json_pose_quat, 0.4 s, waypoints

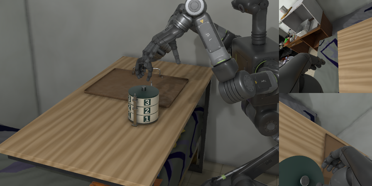R 549 -83 206, 2 -6 -100, 74 -67 5, 34, tips 15 22 124, 21 71 125, 4 72 126, -12 72 122, -27 73 109. L 525 319 424, 0 0 -100, -100 0 0, 96, tips 15 12 123, 21 -106 124, 4 -106 125, -13 -107 122, -28 -104 102. Base. Camera 709 1498 832, -8 -91 -41, -100 9 1
{"right": {"position": [0.549, -0.083, 0.206], "rotation": [0.031, 0.913, 0.406, -0.004], "gripper": 0.034, "thumb": [0.015, 0.022, 0.124], "index": [0.021, 0.071, 0.125], "middle": [0.004, 0.072, 0.126], "ring": [-0.012, 0.072, 0.122], "little": [-0.027, 0.073, 0.109]}, "left": {"position": [0.525, 0.319, 0.424], "rotation": [0.001, 0.706, -0.708, 0.001], "gripper": 0.096, "thumb": [0.015, 0.012, 0.123], "index": [0.021, -0.106, 0.124], "middle": [0.004, -0.106, 0.125], "ring": [-0.013, -0.107, 0.122], "little": [-0.028, -0.104, 0.102]}, "base": [0.000, 0.000, 0.000]}

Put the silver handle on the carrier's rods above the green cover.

{"right": {"position": [0.528, -0.252, 0.213], "rotation": [0.029, 0.972, 0.234, -0.006], "ring": [-0.012, 0.071, 0.122]}}
